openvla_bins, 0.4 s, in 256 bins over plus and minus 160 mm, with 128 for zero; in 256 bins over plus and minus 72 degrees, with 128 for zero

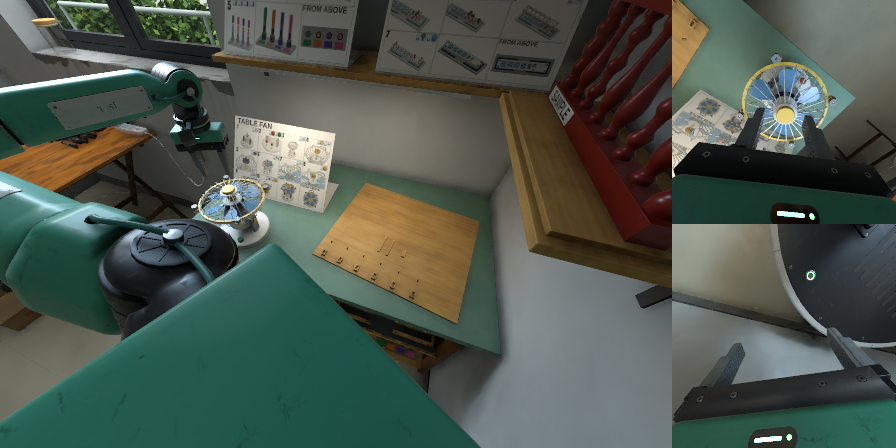R 119 976 519, -1 65 76, -8 -75 65, 110. L -322 -144 642, 0 66 76, -99 7 -7, 50. Base. Head 46 49. Camera 1470, 0 -66 -75

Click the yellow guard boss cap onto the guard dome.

128 128 128 128 128 128 255 129 128 123 128 128 128 117 128 128 128 128 128
